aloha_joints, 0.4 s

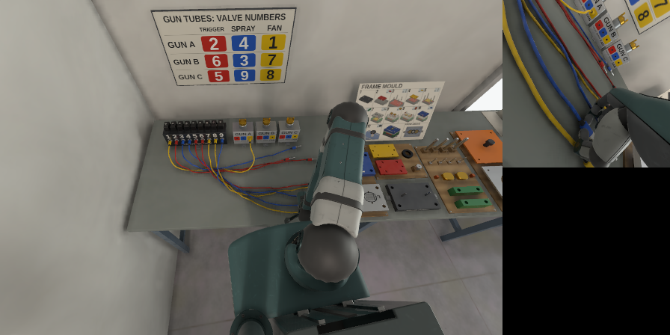R joints 28 80 134 -73 -25, 322 -140 -2, -4 -27 -96, 99 -15 0, 2, tips 17 34 106, 19 57 108, 7 44 65. Torso joints 832. Base. Head -10 59. Camera 7 161 948, 51 -9 -86, -17 -98 0
[0.490, 1.390, 2.333, -1.271, -0.436, 0.02, 0.017, 0.034, 0.106, 0.019, 0.057, 0.108, 0.007, 0.044, 0.065, 0.832, 0.000, 0.000, 0.000, -0.174, 1.030]

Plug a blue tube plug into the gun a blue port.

[0.487, 1.319, 2.380, -1.242, -0.447, 0.00, 0.019, 0.048, 0.099, 0.021, 0.043, 0.100, 0.007, 0.045, 0.063, 0.832, 0.000, 0.000, 0.000, -0.174, 1.030]
